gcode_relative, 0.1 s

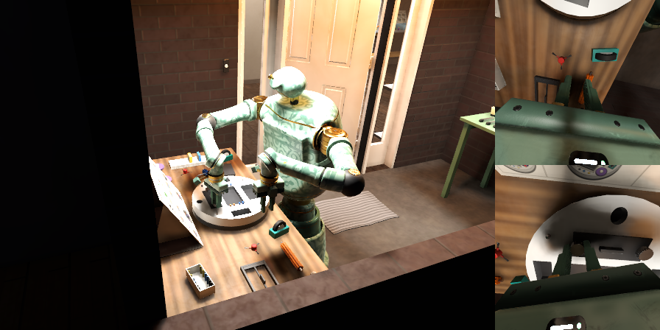R 517 5 89, 0 0 -100, 6 -100 0, 24. L 442 253 179, 0 0 -100, -97 25 0, 24. Base. Camera 1227 1141 1022, -53 -69 -49, -80 60 3

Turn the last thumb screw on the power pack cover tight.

T1 G91 G1 X0.0 Y0.0 Z0.0 A0.0 B0.0 C-11.3 S15.8
